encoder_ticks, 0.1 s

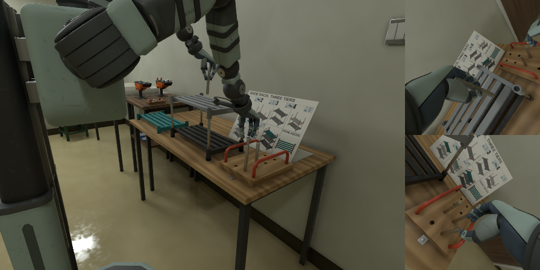R joints 124 -9 23 98 18 10 3, 557 -38 877, -1 -1 -100, 99 17 -1, 29, tips 13 18 104, 20 60 105, 5 60 105, -8 34 55. L joints 156 25 19 111 23 -9 -24, 535 210 1065, 0 -1 -100, -98 17 0, 4, tips 13 -31 105, 20 -49 106, 5 -46 105, -9 -36 47. Torso joints 725. Base. Camera 25 -633 1147, 47 82 -33, 87 -50 1
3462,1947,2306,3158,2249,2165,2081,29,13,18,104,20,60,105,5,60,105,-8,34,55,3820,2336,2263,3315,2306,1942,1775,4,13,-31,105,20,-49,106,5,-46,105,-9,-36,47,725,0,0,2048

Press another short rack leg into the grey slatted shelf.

3419,1954,2287,3137,2226,2184,2061,29,13,18,104,20,59,105,5,60,105,-8,34,54,3819,2336,2263,3313,2306,1942,1775,0,15,-43,101,19,-39,103,5,-43,103,-9,-36,47,725,0,0,2048
